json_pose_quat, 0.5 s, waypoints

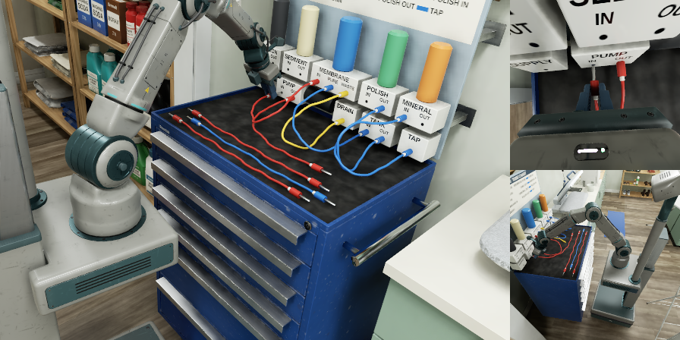R 684 229 47, 49 6 -87, 11 -99 0, 14. Base. Camera -207 -839 588, 54 67 -51, 81 -58 8
{"arm": {"position": [0.684, 0.229, 0.047], "rotation": [0.015, -0.965, -0.053, -0.257], "gripper": 0.014}, "base": [0.000, 0.000, 0.000]}

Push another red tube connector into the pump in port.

{"arm": {"position": [0.723, 0.233, 0.047], "rotation": [0.015, -0.965, -0.052, -0.258], "gripper": 0.000}, "base": [0.000, 0.000, 0.001]}
